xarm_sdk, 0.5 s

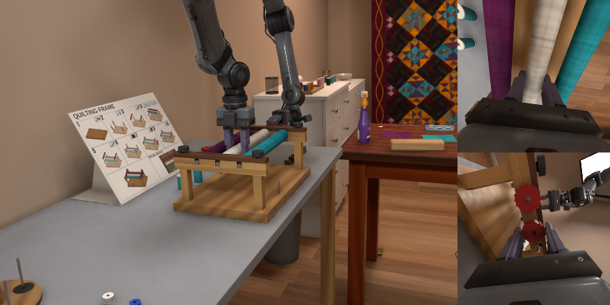R 17 -72 939, 52 86 0, 0 1 100, 46. L 160 165 942, 0 0 -100, -86 51 0, 35. Base. Camera 293 1357 1262, -9 -96 -26, -99 11 -6
right.set_servo_cartesian([16.9, -72.2, 939.4, 90.2, 0.4, 148.8])
right.set_gripper_position(414)
left.set_servo_cartesian([160.0, 164.5, 942.2, 179.9, 0.2, -121.0])
left.set_gripper_position(316)
base.move(0.0, 0.0, 0.0)

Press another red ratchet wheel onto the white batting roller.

right.set_servo_cartesian([24.5, -59.7, 940.3, 90.1, 0.4, 148.8])
right.set_gripper_position(324)
left.set_servo_cartesian([158.7, 161.7, 943.2, 179.9, 0.1, -121.1])
left.set_gripper_position(0)
